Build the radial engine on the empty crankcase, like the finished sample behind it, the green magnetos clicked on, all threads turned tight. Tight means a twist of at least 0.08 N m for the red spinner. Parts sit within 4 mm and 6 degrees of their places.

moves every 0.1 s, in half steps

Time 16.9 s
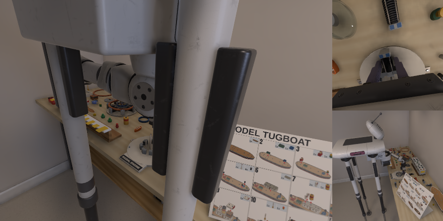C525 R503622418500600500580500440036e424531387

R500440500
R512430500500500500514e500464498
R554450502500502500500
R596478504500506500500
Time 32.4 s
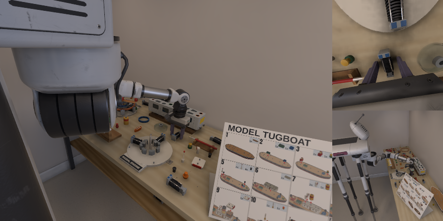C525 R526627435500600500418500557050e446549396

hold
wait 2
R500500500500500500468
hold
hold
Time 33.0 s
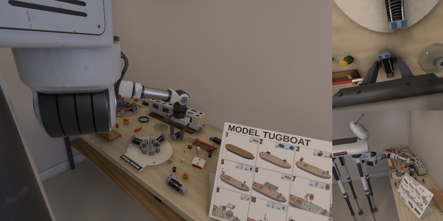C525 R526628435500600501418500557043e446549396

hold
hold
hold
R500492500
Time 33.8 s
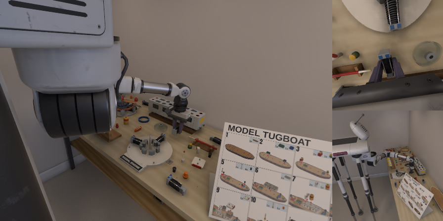C525 R526617435500600501418500557027e445546397

R500450500
R500470500
hold
hold
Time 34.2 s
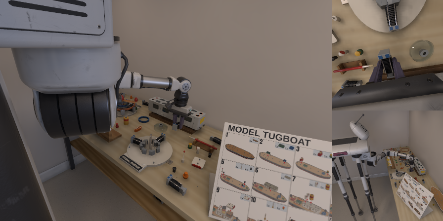C525 R526611435500600500418500557027e444542397

hold
R500500500
R500498500
R500484500
R498466498
R493444493500498500500
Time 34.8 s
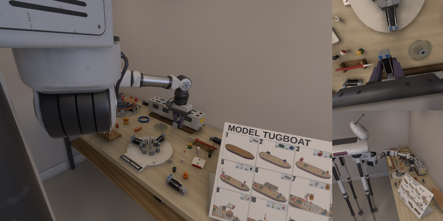C525 R526608435500600501418500557027e444540397

R487428482500496500500
R466438456500490500500
R446460431500484500500
R434482415498480500500
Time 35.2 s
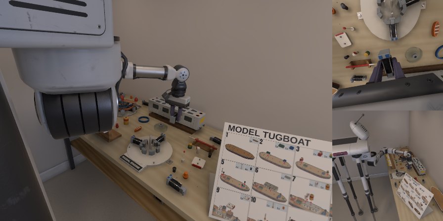C525 R519596427500600501414500551027e434534394

R431494411498478502500e415508459
R431500411498478502500e418508455
R431502411498478500500e421504450
R431504409498478502500e425504448
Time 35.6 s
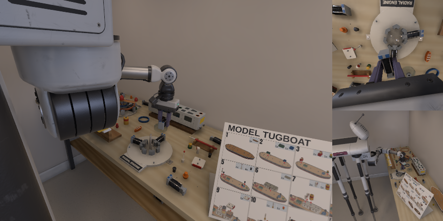C525 R505595408500600501407500537027e416535385

R431504409498478502500
R434520413498478502500
R441536424498480500500
R461562450498488500500
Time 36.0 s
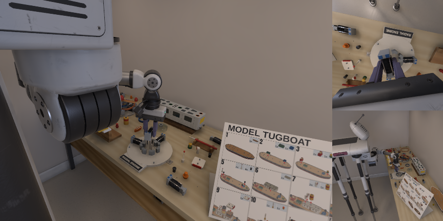C525 R491599390500600500402500522027e402537372

R484578475500494500500
R497572493
R500556498
R500536500
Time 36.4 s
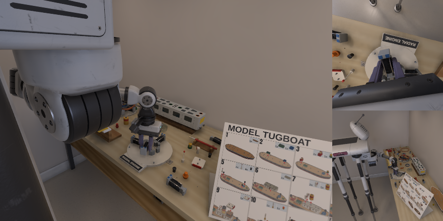C525 R489614386500600500402500520027e401543369

R500520500
R500508500
hold
hold
R500500500
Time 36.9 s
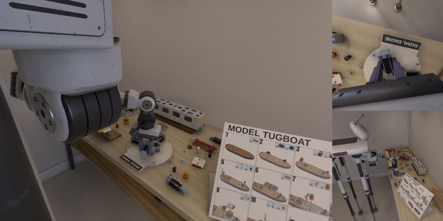C525 R489616386500600500402500520027e401545369

Re497508495
hold
hold
hold
R500500502
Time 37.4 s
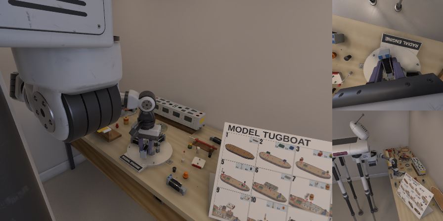C525 R489617386500600500402500520027e401546368

R501502504
R503504509
R503506507
R501510504
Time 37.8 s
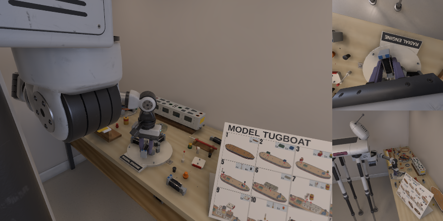C525 R489617388500600500402500520027e401546369

R500512500
R500512500
R500510500
R500510500
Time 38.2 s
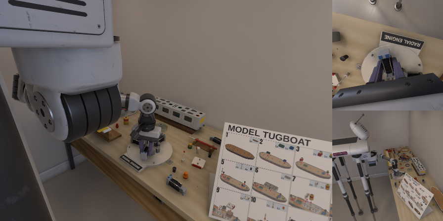C525 R489620388500600500402500520027e401547369

R500512500
R500512500
R500512500
R500510500
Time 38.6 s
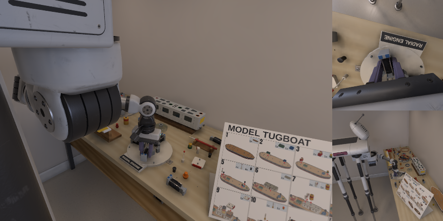C525 R489622388500600500402500520027e402548369

R500510500
R500512500
R500510500
hold
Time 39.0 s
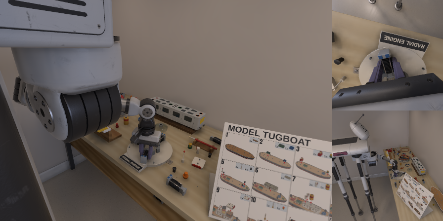C525 R489625388500600500402500520027e402549369

hold
R500500500
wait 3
R500500500500500500510
R500500500500500500509
hold
hold
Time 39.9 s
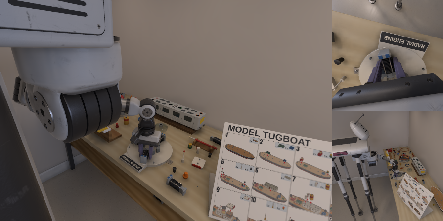C525 R489625388500600500402500520037e402549369

hold
hold
R500494500
R500482500
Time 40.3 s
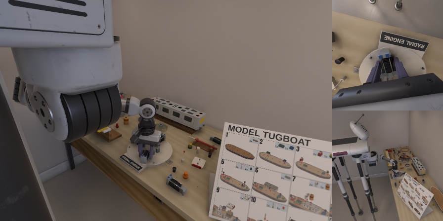C525 R489624388500600500402500520036e402549369

R500462502
R502436502
R517430507498496500514
R557454525498484500500
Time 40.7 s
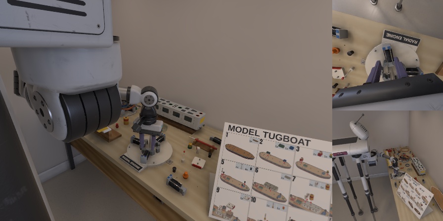C525 R492611389500600500401500517036e402543371

R593482542500472500500
R608498549500468500500
R608500549500466500500e601526566
R608500549500466500500
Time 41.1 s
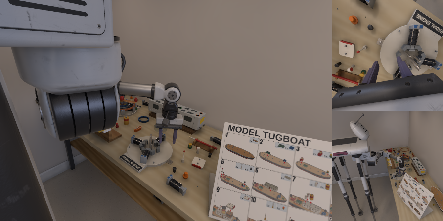C525 R514610399500600499400500493050e422547386

R608500549500466500500
R610502551500466498500
R610500551500466498500
R608500549502468500500
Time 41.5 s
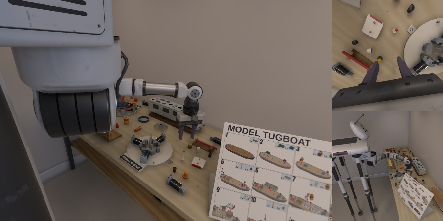C525 R538610410500600499405500469050e445549396

R608500549502468500500
R610500551502466498500
R608500551500466498500
R608500551500466500500
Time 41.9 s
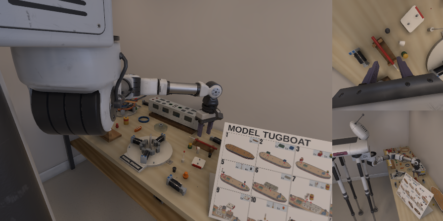C525 R558610419500600499414499449050e469548399

R606502550502468500500
R598502547502470498500
R579504538502476498500
R551514526502484498500
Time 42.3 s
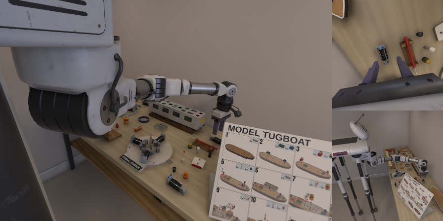C525 R578611428500600499427499432050e493546396

R526522516502492500500
R507522509
R501516504
hold
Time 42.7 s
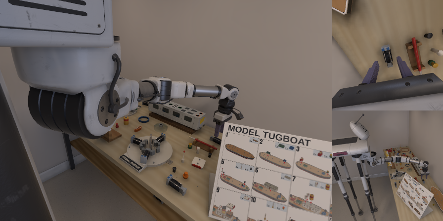C525 R581615430500600500429499430050e499547394

hold
hold
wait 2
R498520500500500498500
R498540498
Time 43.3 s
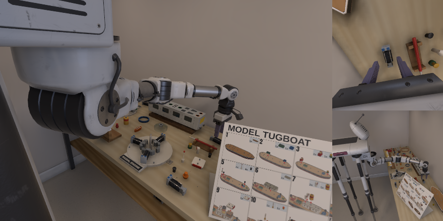C525 R581616430500600500429500430050e498548394

R498554498
R500554500
R500540500
R500520500
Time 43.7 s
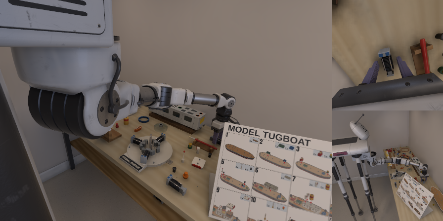C525 R581627430500600500429500430050e499553392

hold
hold
hold
R500500500500500500468
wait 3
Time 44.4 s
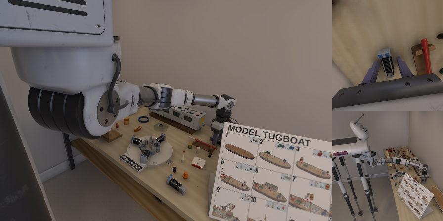C525 R581627430500600500429500430044e499553392

hold
hold
hold
hold
R500492500
